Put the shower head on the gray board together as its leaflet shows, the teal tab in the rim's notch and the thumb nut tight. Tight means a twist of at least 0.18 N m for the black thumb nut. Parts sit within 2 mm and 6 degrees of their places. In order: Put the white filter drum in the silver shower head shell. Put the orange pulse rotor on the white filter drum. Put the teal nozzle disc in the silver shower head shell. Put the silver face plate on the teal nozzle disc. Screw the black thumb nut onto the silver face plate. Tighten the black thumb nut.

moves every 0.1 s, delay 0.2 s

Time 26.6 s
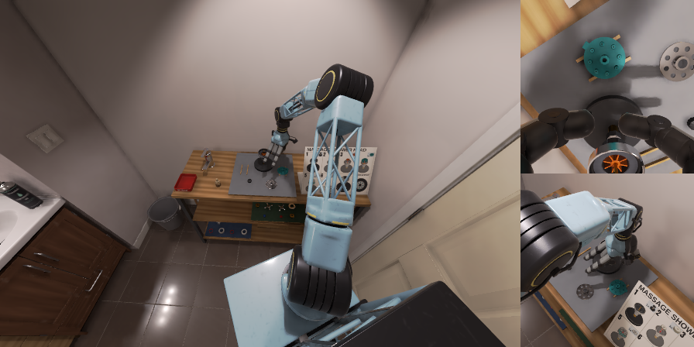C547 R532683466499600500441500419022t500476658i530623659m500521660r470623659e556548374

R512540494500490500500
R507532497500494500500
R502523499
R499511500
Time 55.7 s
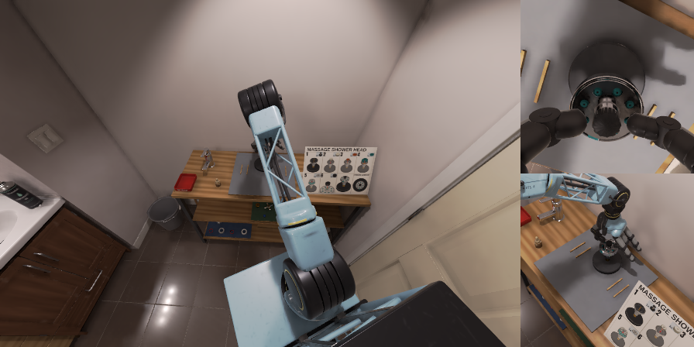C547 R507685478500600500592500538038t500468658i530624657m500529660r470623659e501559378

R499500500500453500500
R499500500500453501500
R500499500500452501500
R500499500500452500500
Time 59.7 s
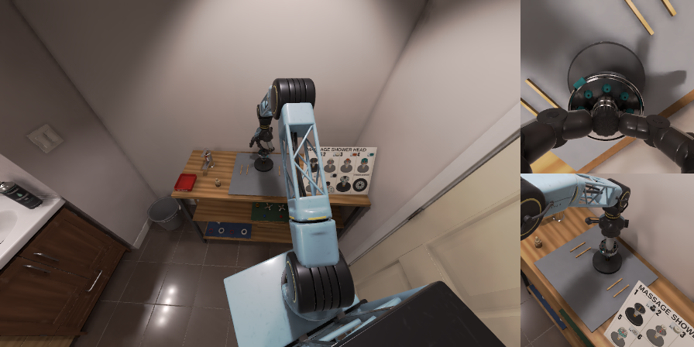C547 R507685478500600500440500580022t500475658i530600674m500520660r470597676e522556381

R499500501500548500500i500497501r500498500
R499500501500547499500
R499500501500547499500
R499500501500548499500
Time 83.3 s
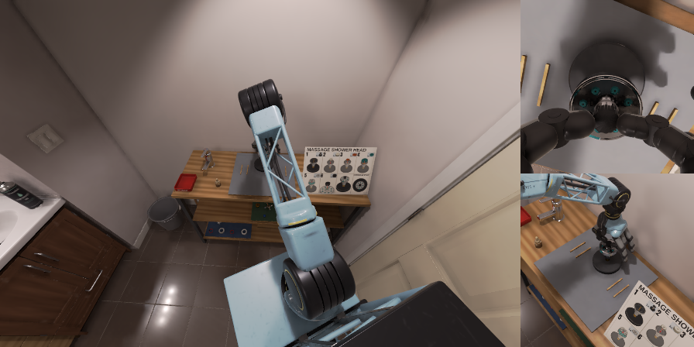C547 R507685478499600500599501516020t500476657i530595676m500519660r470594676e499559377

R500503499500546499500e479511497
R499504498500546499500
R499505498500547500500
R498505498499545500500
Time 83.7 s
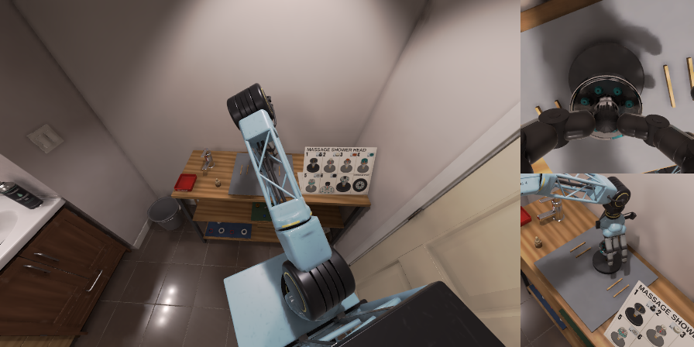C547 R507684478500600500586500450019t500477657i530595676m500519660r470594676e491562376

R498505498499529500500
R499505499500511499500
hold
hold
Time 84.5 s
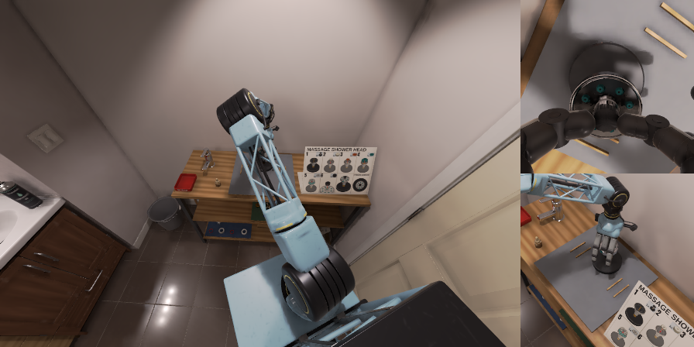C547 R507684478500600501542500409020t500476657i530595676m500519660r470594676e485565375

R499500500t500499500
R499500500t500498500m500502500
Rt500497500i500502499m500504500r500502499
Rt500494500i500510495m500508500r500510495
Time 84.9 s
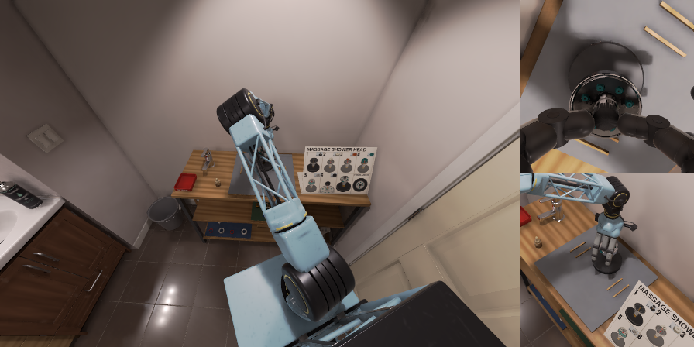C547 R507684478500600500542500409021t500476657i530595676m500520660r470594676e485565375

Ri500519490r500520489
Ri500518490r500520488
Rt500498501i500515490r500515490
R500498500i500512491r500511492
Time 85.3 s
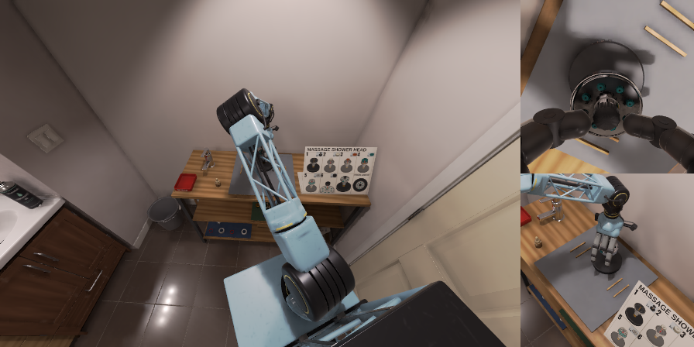C547 R507684478500600500542500409030t500472657i530600673m500525660r470600674e485566375

R500493500i500509493r500508494
R500486499i500506495r500506495
R501478497
R501472495r500502498
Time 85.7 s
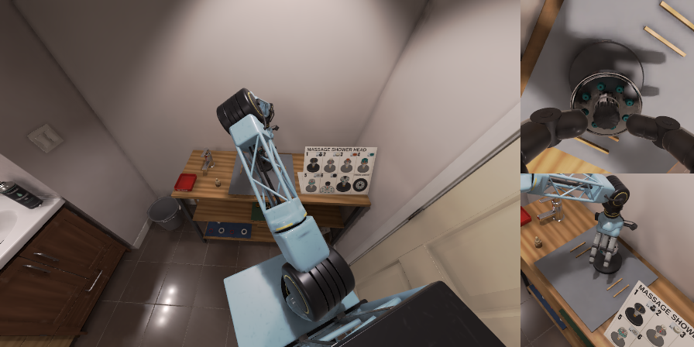C547 R507683477500600500542500409036t500469658i530622660m500529660r470621660e485565375

R502468490i500501499
R502467486
R503469482
R503474480
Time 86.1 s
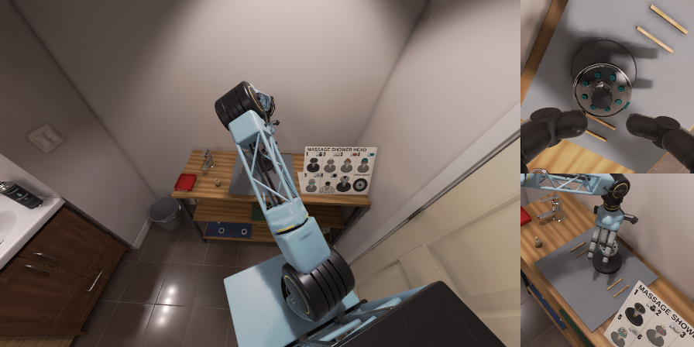C547 R507671475500600500542500409036t500469658i530624657m500529660r470624657e486558370

R503482482
R503488486
R502494492
hold
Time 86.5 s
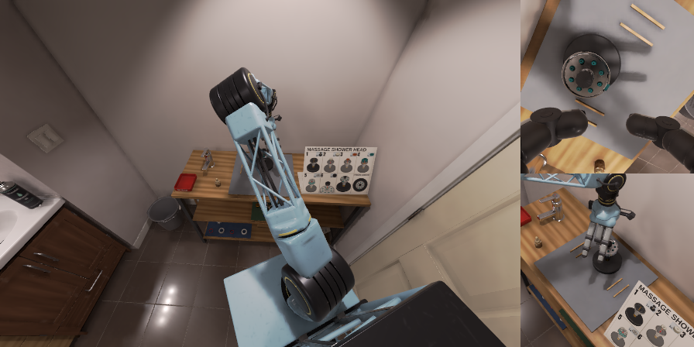C547 R509660467500600501542501409036t500469658i530624657m500529660r470624657e486548362

hold
hold
hold
R500500500
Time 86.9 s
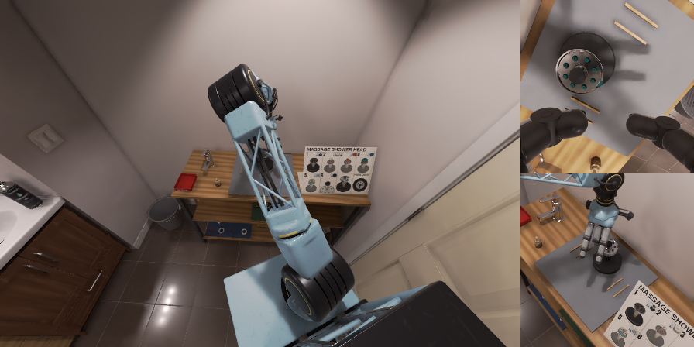C547 R509659465500600500542500409036t500469658i530624657m500529660r470624657e486546360

hold
hold
hold
hold
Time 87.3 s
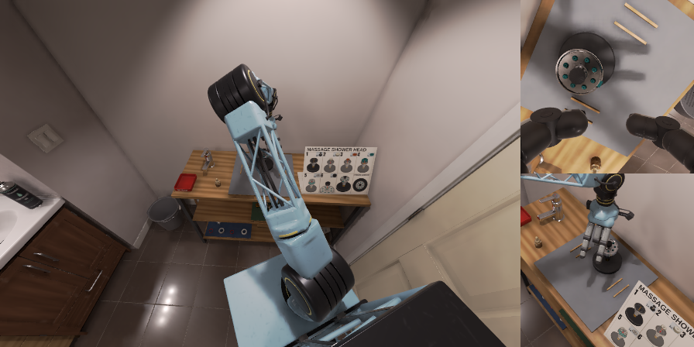C547 R509659465500600500542500409036t500469658i530624657m500529660r470624657e486546361

hold
hold
hold
hold
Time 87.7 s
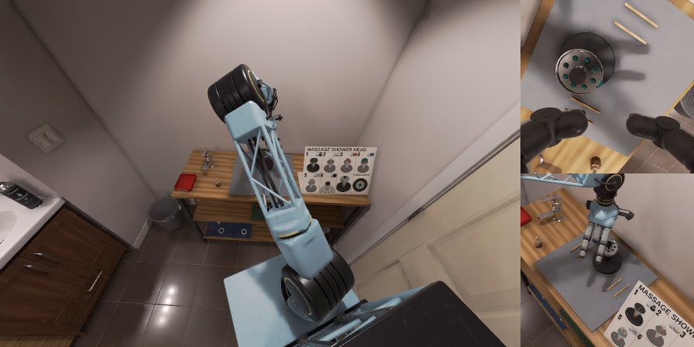C547 R509659465500600500542500409036t500469658i530624657m500529660r470624657e486546361

done
